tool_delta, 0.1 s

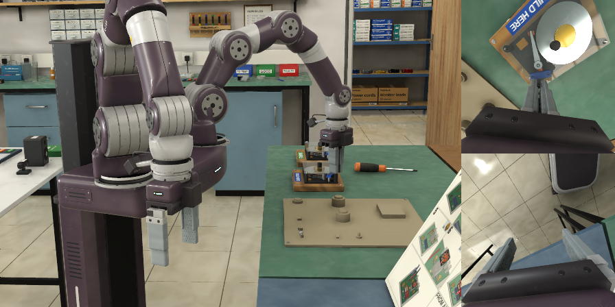R -101 390 966, 0 100 0, 41 0 91, 94. L 306 472 1763, 0 100 0, 79 0 61, 8. Base. Camera 529, 0 23 97, 100 2 0

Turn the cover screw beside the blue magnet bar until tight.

R500500500 L499501500499499560492 B500500500
